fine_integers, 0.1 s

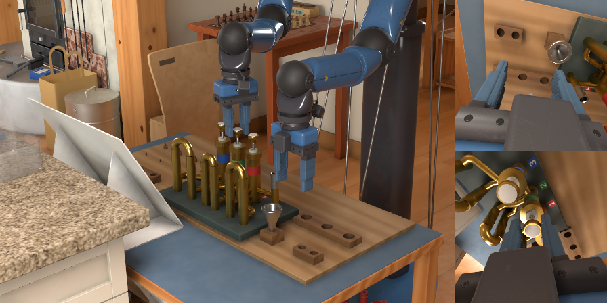R 549 57 206, 0 0 -100, -95 31 0, 30. L 611 308 173, 1 0 -100, 0 -100 0, 64. Base. Camera 1667 1337 829, -60 -71 -37, -75 66 -3
54857,5722,20633,18380,-25415,18,2950,61072,30770,17333,31395,-45,162,6445,0,0,0

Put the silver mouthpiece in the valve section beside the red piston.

54861,4784,22795,19146,-24840,19,6950,61123,29042,16787,31321,91,1323,6445,-9,-7,-3
